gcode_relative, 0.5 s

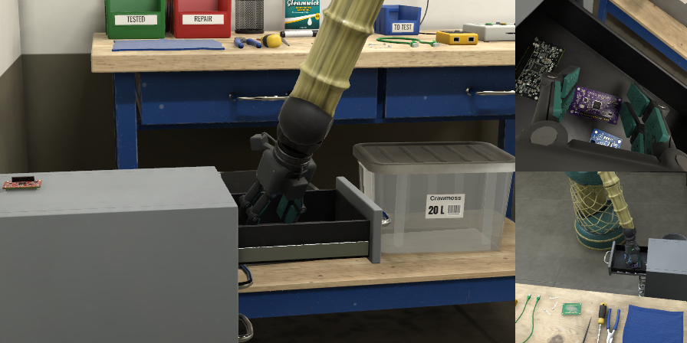R 878 -313 27, 47 -22 -86, -42 -91 0, 69. Camera 58 896 456, 56 -80 -23, -82 -57 0

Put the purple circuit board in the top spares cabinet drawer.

G91 G1 X0.0 Y-0.5 Z-0.4 A0.0 B0.0 C0.0 S84.3
